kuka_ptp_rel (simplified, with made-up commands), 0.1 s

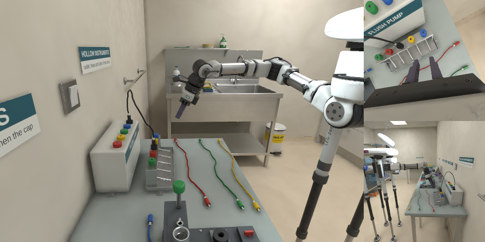R joints 84 104 -87 101 -89 69 35, 754 -294 1044, 41 -11 -91, -26 -97 0, 26. Torso joints 668. Base. Camera 805 550 1325, -7 -94 -35, -100 7 1

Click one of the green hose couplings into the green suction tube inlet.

PTP_REL {A1 -0.69, A2 0.86, A3 -0.74, A4 2.08, A5 0.94, A6 1.80, A7 5.53}
